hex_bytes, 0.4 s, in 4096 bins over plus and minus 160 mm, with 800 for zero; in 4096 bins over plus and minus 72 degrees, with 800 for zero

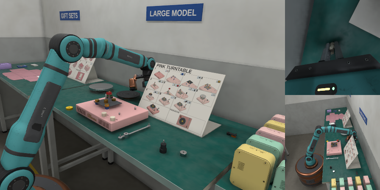R 71 443 1340, 15 99 -3, -15 0 -99, 15. Base. Camera 460, 1 30 95, 100 -3 0

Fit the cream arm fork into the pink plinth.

71B8A95BF7FE850835FCA800800800
